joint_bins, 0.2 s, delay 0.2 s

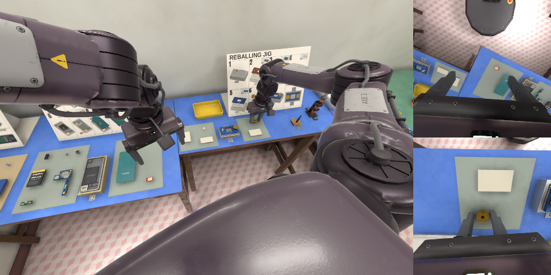R joints 72 68 -97 65 -66 3 103, 456 -541 20, 0 0 -100, 26 97 0, 34. L joints 150 -5 -127 111 -29 42 -151, 372 -53 278, 0 0 -100, 0 100 0, 110. Torso joints 764. Camera 116 -41 663, 48 -29 -82, -52 -85 0

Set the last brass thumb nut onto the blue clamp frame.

128 128 128 128 128 128 128 35 128 128 128 128 128 128 128 255 128
